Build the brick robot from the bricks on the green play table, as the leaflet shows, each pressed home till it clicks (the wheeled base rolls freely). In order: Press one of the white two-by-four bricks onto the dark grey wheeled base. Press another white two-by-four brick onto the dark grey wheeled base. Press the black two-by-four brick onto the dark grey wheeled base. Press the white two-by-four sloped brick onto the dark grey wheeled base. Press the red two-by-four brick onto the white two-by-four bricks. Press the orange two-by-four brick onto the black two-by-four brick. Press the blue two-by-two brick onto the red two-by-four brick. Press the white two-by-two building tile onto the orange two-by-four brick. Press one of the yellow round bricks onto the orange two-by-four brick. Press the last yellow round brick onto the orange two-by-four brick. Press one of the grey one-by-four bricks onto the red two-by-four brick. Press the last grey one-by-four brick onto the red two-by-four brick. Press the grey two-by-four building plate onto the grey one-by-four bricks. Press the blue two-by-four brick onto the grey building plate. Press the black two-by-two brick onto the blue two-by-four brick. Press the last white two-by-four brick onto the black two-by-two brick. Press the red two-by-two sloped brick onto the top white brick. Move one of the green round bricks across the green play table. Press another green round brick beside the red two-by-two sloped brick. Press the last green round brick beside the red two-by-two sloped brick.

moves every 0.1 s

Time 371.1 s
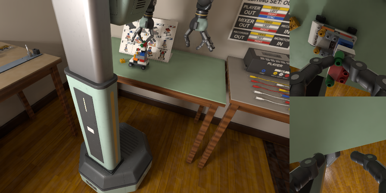C539 R577581466500600500585500447036t500472645i523602629m500526647r477603629e611478410 L510596515492600502599508492008t500515644i523422645m500489646r477422645e462486548

hold
L498503500500500501500
L498504500
hold
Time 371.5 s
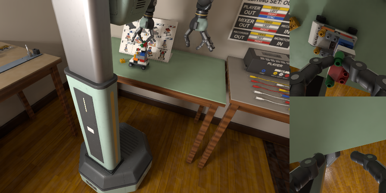C539 R577581466500600500585500447036t500472645i523602629m500526647r477603629e611477410 L510596515491600502599509492008t500515644i523422645m500489646r477422645e463486548

hold
hold
L498501499
L498499499
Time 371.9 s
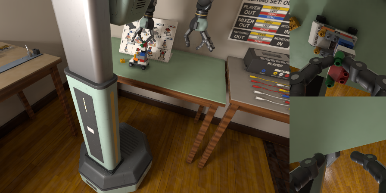C539 R577581466500600500585500447036t500472645i523602629m500526647r477603629e611478410 L510596515491600502599509492008t500515643i523422645m500489646r477422645e463486548

L498498500
hold
L499498499
hold
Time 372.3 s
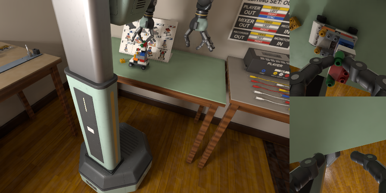C539 R577581466500600500585500447036t500472645i523602629m500526647r477603629e611478410 L510596515491600502599509492008t500515643i523422645m500489646r477422645e463486548

hold
hold
L500499500
hold
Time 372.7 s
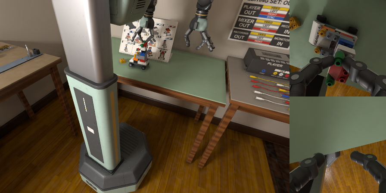C539 R577581466500600500585500447036t500472645i523602629m500526647r477603629e611477410 L510596515491600502599509492008t500515643i523422645m500489646r477422645e463486548

L500500499
hold
hold
hold
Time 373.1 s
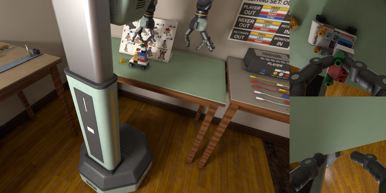C539 R577581466500600500585500447036t500472645i523602629m500526647r477603629e611478410 L511596515491600502599509492008t500515643i523422645m500489646r477422645e464486548

L499500500500500502500
L499499500500500504500
L499499500500500504500
Lm500537476r500501500
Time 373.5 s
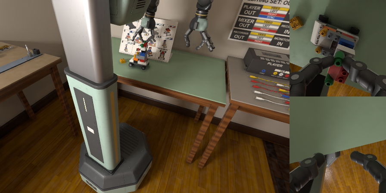C539 R577581466500600500585500447036t500472645i523602629m500526647r477603629e611478410 L511596515486599502599514492008t500515643i523422645m500489646r477422645e466486546

hold
L498500500
hold
hold
L499500499
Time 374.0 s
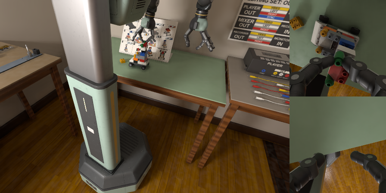C539 R577581466500600500585500447036t500472645i523602629m500526647r477603629e611477410 L510596516486599502599514492008t500515644i523422645m500489646r477423645e466486546

hold
L498501500
L498502500
L498502500
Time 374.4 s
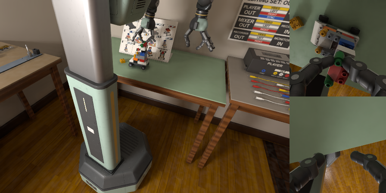C539 R577581466500600500585500447036t500472645i523602629m500526647r477603629e611477410 L510596515486599502599514492008t500515643i523422645m500489646r477423645e466487546

hold
L498502500
hold
hold
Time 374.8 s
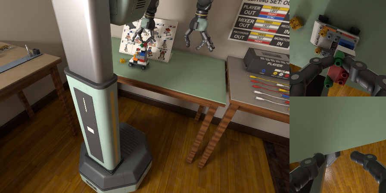C539 R577581466500600500585500447036t500472645i523602629m500526647r477603629e611478410 L510597515486599502599514492008t500515643i523422645m500489646r477423645e466487546

hold
L499501499
L499502499
L499503499
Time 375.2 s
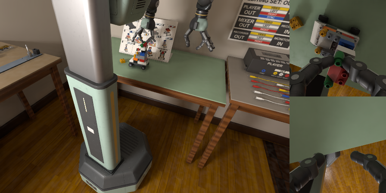C539 R577581466500600500585500447036t500472645i523602629m500526647r477603629e611478410 L510597515486599502599514492008t500515643i523422645m500489646r477423645e466487546

L498504500
L498505500
hold
Lt500479490
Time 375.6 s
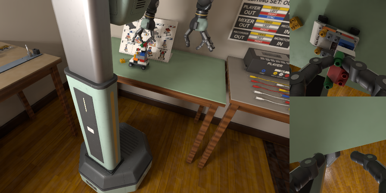C539 R577581466500600500585500447036t500472645i523602629m500526647r477603629e611477410 L511597515487599502599513492008t500515643i523422645m500489646r477423645e466487546

hold
hold
L498502499t500489496m500521490
L498500500t500499500m500501500
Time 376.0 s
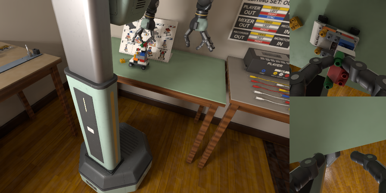C539 R577581466500600500585500447036t500472645i523602629m500526647r477603629e611478410 L511597515487599502599513492009t500515643i523422645m500489646r477423645e466487546

Lt500501500m500499500
hold
Lm500501499
L498499499t500502500i500498499m500500499r500498499
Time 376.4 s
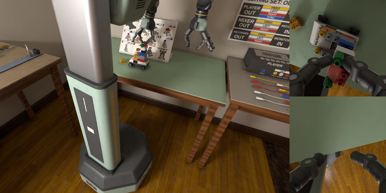C539 R577581466500600500585500447036t500472645i523602629m500526647r477603629e611478410 L510597516486599502599514492013t500516643i523422645m500486647r477423645e466487546

L498491499t500506500i500497498m500496499r500497499
L496480500t500512501i500487493m500489500r500486493
L484466502t500515501i500486492m500486500r500483491
L469459505t500515501i500485490m500486500e469459504
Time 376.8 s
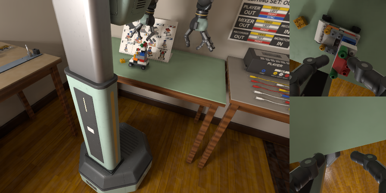C539 R577581466500600500585500447036t500472645i523602629m500526647r477603629e611477410 L508589516486599502599514492029t500525644i523412640m500478647r477412640e462482547

L453466509t500514501i500489492m500488500r500487491e458461505
L445479510t500513500i500490492m500489500r500492493e449477509
L449494509t500513500m500488500r500493494
L461505507t500513500i500495496m500488500
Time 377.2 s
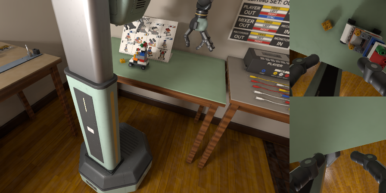C539 R577581466500600500585500447036t500472645i523602629m500526647r477603629e611477410 L487579520487599502599513492058t500539645i523400631m500464647r477400631e442470551

L478506504t500513500m500488500
Lt500513500m500488500
Lt500512500m500489500
Lt500507500
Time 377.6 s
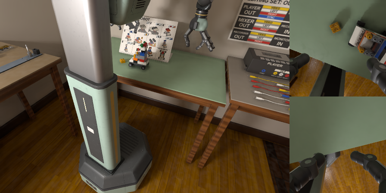C539 R577581467500600500585500447036t500472645i523602629m500526647r477603629e611477410 L482581521486599502599514492085t500553645i523397629m500450647r477398629e437471552

Lt500503500
hold
hold
hold
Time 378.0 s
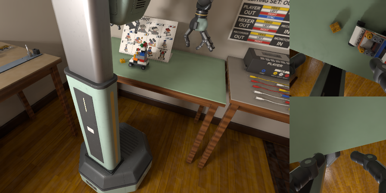C539 R577581467500600500585500447036t500472645i523602629m500526647r477603629e611477410 L482581521486599502599514492092t500556645i523397629m500446647r477398629e437471552

hold
hold
hold
hold
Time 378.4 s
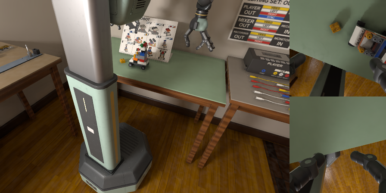C539 R577581466500600500585500447036t500472645i523602629m500526647r477603629e611477410 L482581521486599502599514492092t500556645i523397629m500446647r477398629e437471552

hold
hold
hold
hold
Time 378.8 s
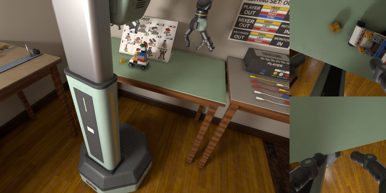C539 R577581467500600500585500447036t500472645i523602629m500526647r477603629e611477410 L482581521486599502599514492092t500556645i523397629m500446647r477398629e437471552

done
